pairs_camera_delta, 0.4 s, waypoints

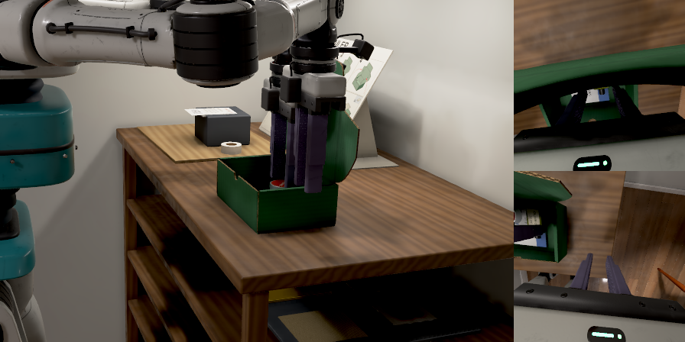R 77 14 1078, -3 96 27, 33 27 -91, 30. L 49 9 1273, -4 96 29, 35 28 -89, 55. Base. Camera 430, 3 -96 -27

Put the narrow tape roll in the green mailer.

R: position x=+0 y=+0 z=+0 rotation rx=+0.0 ry=+0.0 rz=-0.1 | L: position x=-28 y=-52 z=+43 rotation rx=-0.2 ry=-5.3 rz=-1.4 grip=+6 | base forward=+0 left=+0 turn_left=+0.0
